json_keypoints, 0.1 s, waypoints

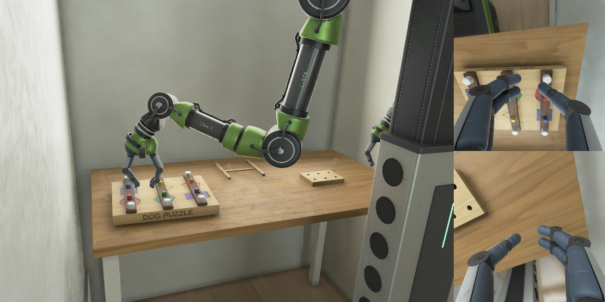R 374 -275 103, 0 0 -100, -29 -96 0, 27, tips 0 -22 145, 12 21 146, -12 22 146. L 299 622 137, 0 -5 -100, 15 99 -5, 27, tips 0 23 146, 12 -22 147, -12 -22 147. Base. Camera -714 706 563, 90 -30 -31, -30 -95 4
{"right": {"points": [373.4, -275.3, 223.2, 380.7, -252.7, 103.2, 367.2, -297.6, 103.1], "thumb": [0.0, -22.4, 145.2], "index": [11.5, 21.5, 146.1], "middle": [-11.5, 21.5, 146.4]}, "left": {"points": [299.6, 627.5, 257.2, 302.6, 645.1, 136.2, 295.8, 598.5, 138.5], "thumb": [0.0, 22.6, 145.6], "index": [11.5, -21.6, 146.8], "middle": [-11.5, -21.6, 146.9]}, "base": [0.0, 0.0, 0.000]}

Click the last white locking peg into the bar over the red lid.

{"done": true}
